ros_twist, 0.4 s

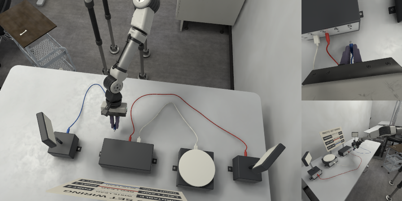R 893 164 63, 50 3 -86, 5 -100 0, 10. Base. Camera 1255 370 1089, -45 -5 -89, -13 99 1

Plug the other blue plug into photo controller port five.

twist: {linear: {x: 0.020, y: 0.000, z: -0.011}, angular: {x: 0.00, y: 0.00, z: -0.05}}
gripper: {position: 0.000}
cmd_vel: {linear: {x: 0.000, y: 0.000}, angular: {z: 0.000}}
